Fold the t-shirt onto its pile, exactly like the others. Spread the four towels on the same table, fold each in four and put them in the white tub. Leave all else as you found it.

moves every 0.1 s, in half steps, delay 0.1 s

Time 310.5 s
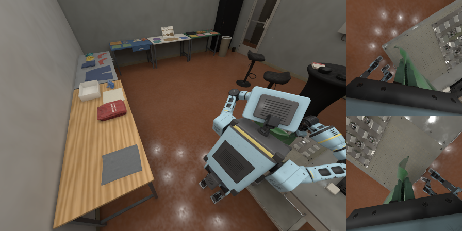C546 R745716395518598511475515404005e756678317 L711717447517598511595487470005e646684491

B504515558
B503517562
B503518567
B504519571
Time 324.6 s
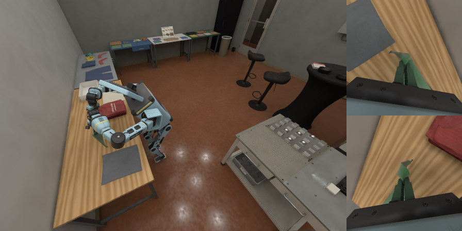C546 R295726465470594486531524592005e306696546 L323727409471594484411479540005e398696370

R436498481494502513500 L432496478494500513500
R436500481494500513500 L432500478495500511500
R436498481494500513500 L430498478495502511500
R434498480494502513500 L430496480494502513500
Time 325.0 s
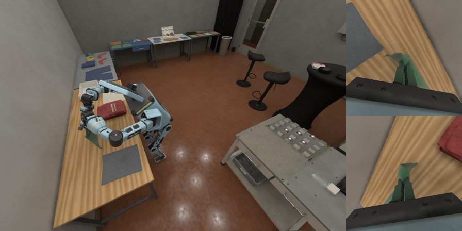C546 R280725460462591482530530591005e306697544 L308727404463591481413473541005e392697374

R434498480492502513500 L432498480494502513500
R436500479493500511500 L432498478495502511500
R434500478495500511500 L432498478495502511500
R432500478494502513500 L430500480494502513500
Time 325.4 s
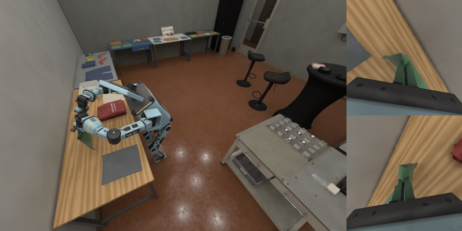C546 R266725456454587479528536589005e306698541 L293726399455587478416468544005e386698379

R432502478492500513500 L428500480494500513500
R430504478492500513500 L428502478494500513500
R428506478492500513500 L428506478494500513500
R430508476494500513500 L428508478494500513500
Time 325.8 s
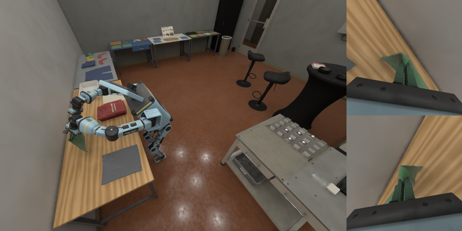C546 R250725451447581476524542587005e306700536 L277727395448582475419462545005e379699388

R432510476494500513500 L430510478492500515500
R436514477492500513500 L436512479492500515500
R442518477492500513500 L440516479494500513500
R454526481494500513500 L450524482494500513500
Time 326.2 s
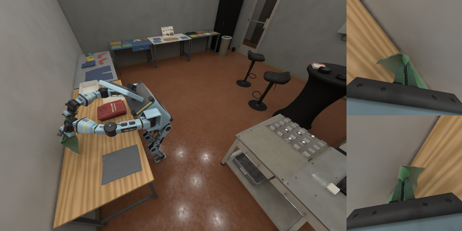C546 R236728446440575472520548585005e307703528 L262729390440575471423457547005e372702400

R464532482495500511500 L462532484495500511500
R473530487495500509500 L471532487495500509500
R483526490495500507500 L481526492497500508500
R493514495 L490514497
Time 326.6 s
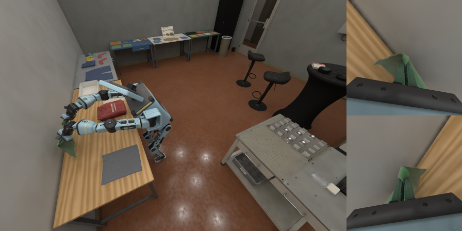C546 R228734443434569470517552584005e308707523 L255736387435570469426453549005e367705412

L498504500500500502500
hold
hold
hold
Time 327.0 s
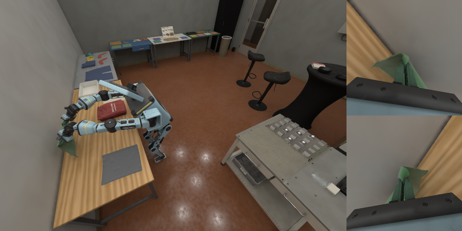C546 R228735443433568470516553583005e308708523 L254737386434568469427452549005e367707413

L498500500
hold
hold
R502506500 L502506500
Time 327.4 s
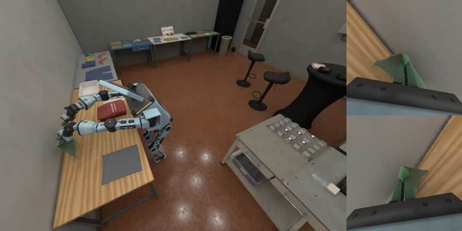C546 R228735443433568470516553583005e308708523 L254737386434569469427452549005e366706414

R506518503500500498500 L506518503502502498500
R511530505501498494500 L511530505502502496500
R517538508503498492500 L517538508505500494500
R523544513503500490500 L523544511505500491500e512514465
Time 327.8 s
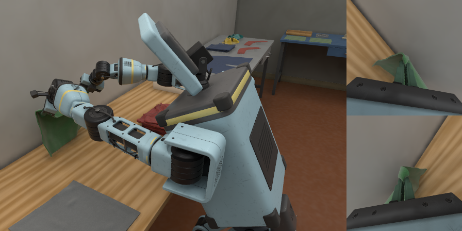C529 R384647581436570532576552538005e495617570 L356649525437570532493453588005e442616450

R528548486493500487500 L527548487493500487500e487510473
R532548484493500484500 L532546484494500486500
R535548481493500484500 L535548481494500483500
R537544483493500484500 L535544481491500483500
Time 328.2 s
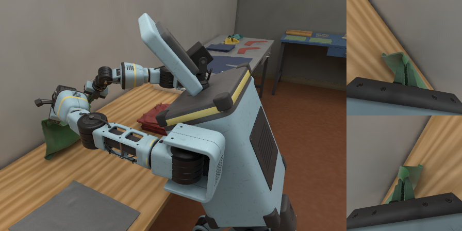C529 R391658578443578528581546536005e498620573 L363659522443577529489458590005e438619443

R538544481491500483500 L538544481491500483500
R541544481491500483500 L539544480491500483500
R542544480491500483500 L539544480491500483500
R539542480491500480500 L539544480490500482500
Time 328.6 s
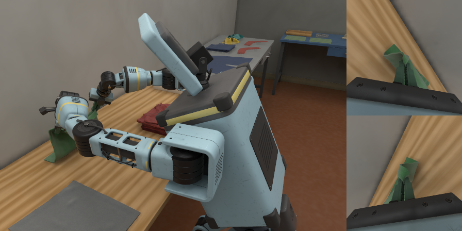C529 R399668573453585523586538533005e500624576 L371669518454585524484465592005e435623438

R541542481491502477500 L541542481489500480500
R541542481493502476500 L542544480487500479500
R541542481493502476500 L541542479486498480500
R541542479491500477500 L539540480486498480500
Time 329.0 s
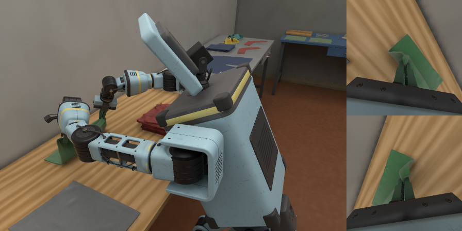C529 R408677569468593518592526531005e501626577 L380678513467593516480476595005e435627436

R542540477494500477500 L541542479486498480500
R544540478493502476500 L544542478486500480500e501510507
R544538478493502476500 L544538478486500480500
R547536478493500473500 L547536478483498477500
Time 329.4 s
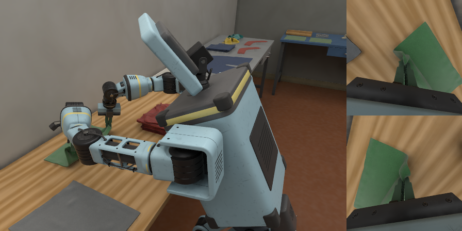C529 R418686564484598512595512529005e501629576 L390687509481598506477490597005e435630437

R552536476494500469500 L552536476479498476500
R548532477496502468500 L548532477477498478500
R539528480496502470500 L538528479479498479500
R528524486497502477500 L527524484483500483500
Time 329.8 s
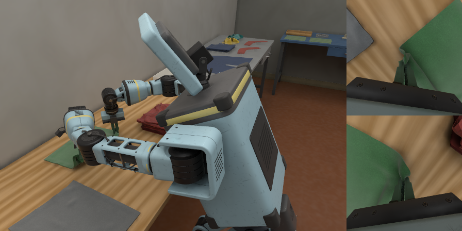C529 R428693559506599508596492528005e500633574 L400695504498600491475509596005e437633440

R517520491498502482500 L516520493487500487500
R507512496499500487500 L507514496491498492500
R501506499
L500502500497500500500
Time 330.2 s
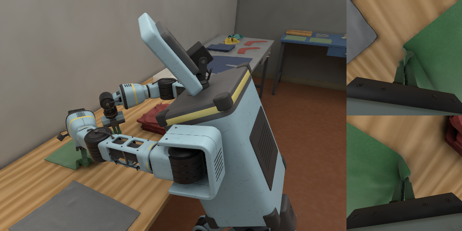C529 R431697557518598506594481528005e497635569 L403699502506598483475519595005e441635447

R501500501501500499500 L500500500
hold
hold
hold
hold
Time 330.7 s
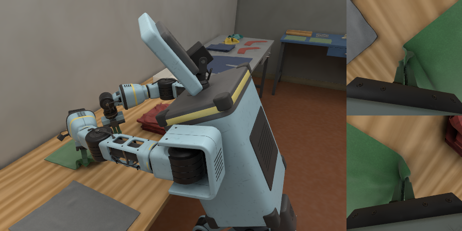C529 R431697557518598506594481528005e496635569 L403699502506598482476519595005e442635448

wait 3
R501504499499500504500 L501506499504500501500
R503510500496500510500 L503510497510500504500
R504518499494500517500 L506516497517500506500
R506520497493500521500 L507518499521500507500
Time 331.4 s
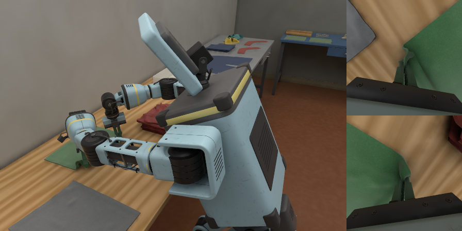C529 R432699557513599504595487528005e498635572 L404700502504599487475513596005e439636443

R506516497493502518500 L506516497520500506500
R504508499493500513500 L504510499513500504500
R501504499497500506500 L501504499507500501500e493500479
R500502500 Le497496492
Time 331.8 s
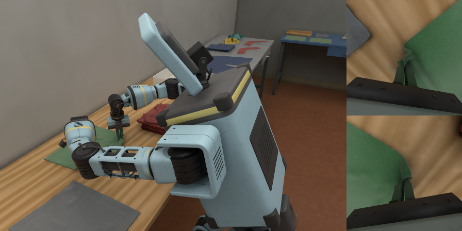C529 R433702557501600500596499528005e505638578 L405703501500600499475501597005e435640431

hold
L500502500
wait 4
L500502500
hold
hold
L499502499
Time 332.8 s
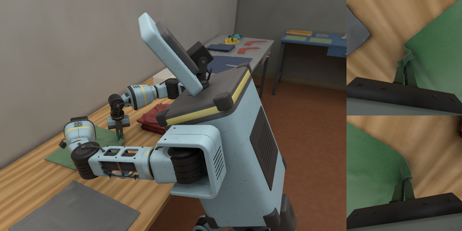C529 R433702557501600500596499528005e506638579 L405703501500600500475500597005e434640430

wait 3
R504502501499500501519 L501502496500500500519
R514502503 L503502486
R516500504 L503502486
L503500494
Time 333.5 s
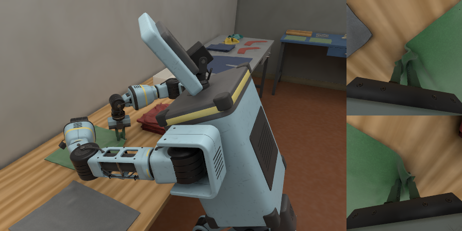C529 R434702557500600500596500528024e507638580 L405703500500600500475500597023e434640428

R501500501
hold
hold
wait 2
R504502501500500500520 L501500496500500500520
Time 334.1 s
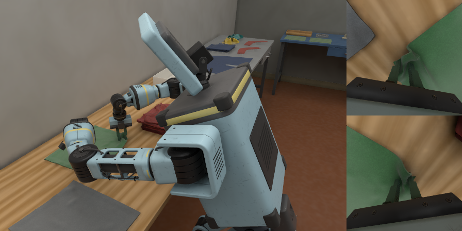C529 R435702557500600500596500528024e508638581 L405703499500600500475500597024e434640427

R513502504 L503502486
R516500504 L504502484
R509500503 L503502491
hold
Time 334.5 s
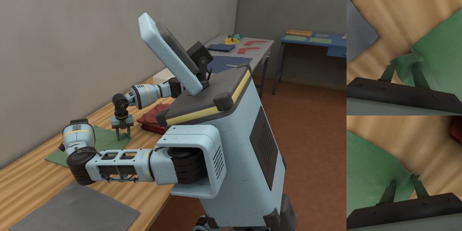C529 R437702558500600500596500528044e510638582 L406704497500600500475500597044e433641425

hold
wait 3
R504502501500500500518 L501500496500500500518
R513502504 L504502487
R514502506 L503502486
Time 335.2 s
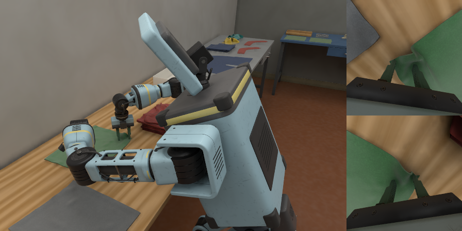C529 R438702558500600500596500528047e510638583 L406704496500600500475500597046e433641424

L501502493
L500502497500500500500
hold
hold
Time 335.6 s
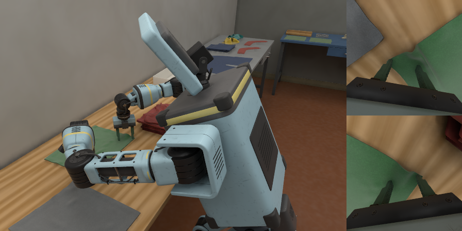C529 R439702559500600500596500528062e512638584 L406704494500600500475500597062e432641422

hold
hold
R503486500 L500486500
R504470501 L500470497
R506456503501496501500 L503456494500502500500
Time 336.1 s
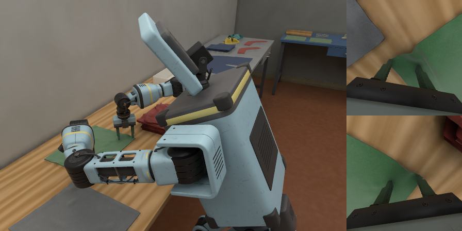C529 R440700559500600500596500528062e512638584 L406702494500600500475500597062e432641421

R510448501501492501500 L507450490500506500500
R518446498503488503500 L514446486500510503500
R527444496503486503500 L522444480501514504500
R535446493503484503500 L531444477501516504500e490472462
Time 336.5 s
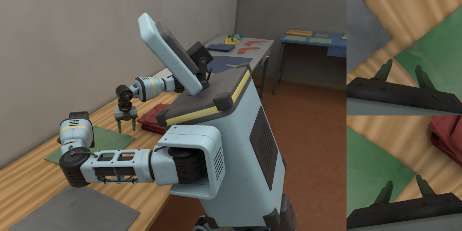C529 R443689559498600502594501535062e515633587 L409691491498600501481499598062e431636418

R540446491501482504500 L534446474501516504500e491470463
R540448491500480503500 L534448474500518503500
R538446493501480501500 L532446476500520503500
R538448493504478501500 L531446477500522503500
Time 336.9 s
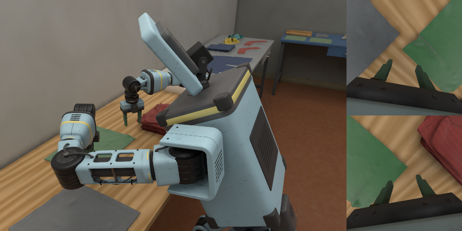C529 R452677557495600502588503548062e521628592 L416678486495600502494498600062e429630409

R535446493503474503500 L530448476500524503500
R532450493501474501500 L527450479500524503500
R530456493503478500500 L522456480499522504500
R523466494503484500500 L518466484499518501500
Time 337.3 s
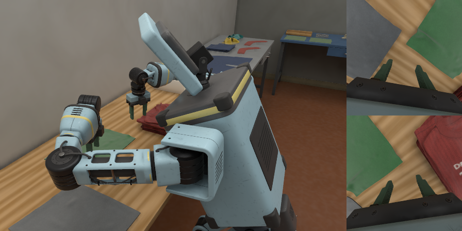C529 R460665555493600504577503563062e527623595 L422667481493600504512497599062e428625403

R516476496501488501500 L511476489500512500500
R507488499 L506490494500506500500
R503496500
L500500500
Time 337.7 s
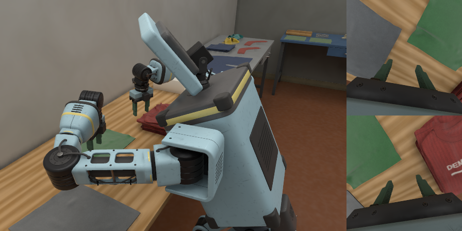C529 R463661555492600504573503569062e529621596 L424662479492600504520497598062e428623400

hold
L499500501500500500520
L492502506499492499500
L485504510499484499500
L477508514500476497500e500496514
